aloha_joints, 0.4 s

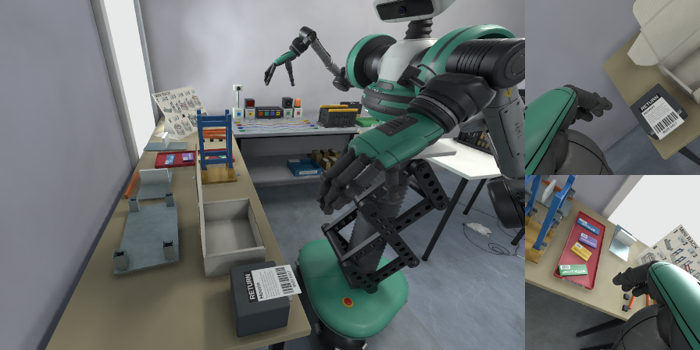R joints -29 65 63 137 75 -91 27, 349 -386 364, 0 0 -100, 100 -8 0, 96, tips 15 -12 123, 21 106 124, 4 106 125, -13 107 122, -28 104 102. L joints -1 45 41 124 58 -99 0, 381 448 302, 0 0 -100, -100 0 0, 96, tips 15 12 123, 21 -106 124, 4 -106 125, -13 -107 122, -28 -104 102. Torso joints 286. Base. Camera 579 735 501, -13 -87 -47, -99 13 4
[-0.010, 0.778, 0.717, 2.163, 1.006, -1.727, 0.005, 1.00, 0.015, 0.012, 0.123, 0.021, -0.106, 0.124, 0.004, -0.106, 0.125, -0.013, -0.107, 0.122, -0.028, -0.104, 0.102, -0.498, 1.136, 1.097, 2.383, 1.316, -1.588, 0.477, 1.00, 0.015, -0.012, 0.123, 0.021, 0.106, 0.124, 0.004, 0.106, 0.125, -0.013, 0.107, 0.122, -0.028, 0.104, 0.102, 0.286, 0.000, 0.000, 0.000]

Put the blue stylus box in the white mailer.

[-0.011, 0.776, 0.720, 2.159, 1.007, -1.727, 0.000, 1.00, 0.015, 0.012, 0.123, 0.021, -0.106, 0.124, 0.004, -0.106, 0.125, -0.013, -0.107, 0.122, -0.028, -0.104, 0.102, -0.497, 1.139, 1.097, 2.387, 1.315, -1.590, 0.483, 1.00, 0.015, -0.012, 0.123, 0.021, 0.106, 0.124, 0.004, 0.106, 0.125, -0.013, 0.107, 0.122, -0.028, 0.104, 0.102, 0.286, 0.065, -0.096, 0.150]
